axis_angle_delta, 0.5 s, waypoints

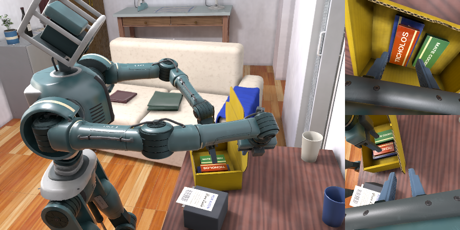R 633 -91 234, -5 59 -81, 100 8 0, 26. L 522 81 95, 17 -1 -98, -13 99 -3, 58. Base. Camera 445 -971 841, -6 88 -46, 100 4 -5

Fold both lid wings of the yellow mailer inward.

right position: 0.0 0.0 0.0
left position: -2.2 9.5 8.2; rotation: -0.54 0.18 0.83 33.8; gripper: 2.6
base: 0.0 0.0 0.0
